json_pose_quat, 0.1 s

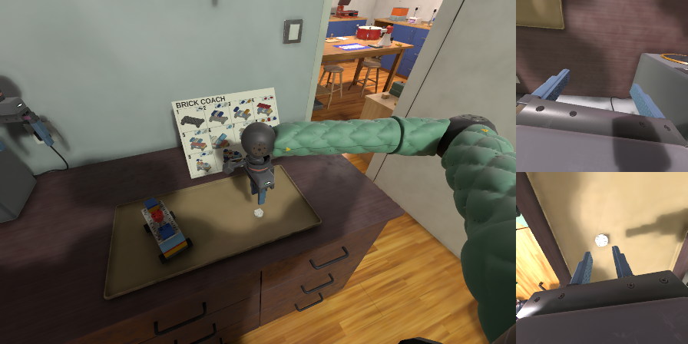R 594 -112 97, 0 0 -100, 97 25 0, 37. L 774 520 262, 0 0 -100, 0 100 0, 110. Camera 144 -15 605, 73 -16 -66, -21 -98 0
{"right": {"position": [0.594, -0.112, 0.097], "rotation": [0.000, 0.612, 0.791, 0.002], "gripper": 0.037}, "left": {"position": [0.774, 0.520, 0.262], "rotation": [0.001, 0.000, -1.000, 0.000], "gripper": 0.110}}

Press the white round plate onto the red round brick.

{"right": {"position": [0.594, -0.117, 0.062], "rotation": [0.001, 0.613, 0.790, 0.001]}, "left": {"position": [0.775, 0.520, 0.262], "rotation": [0.002, 0.000, -1.000, 0.001]}}
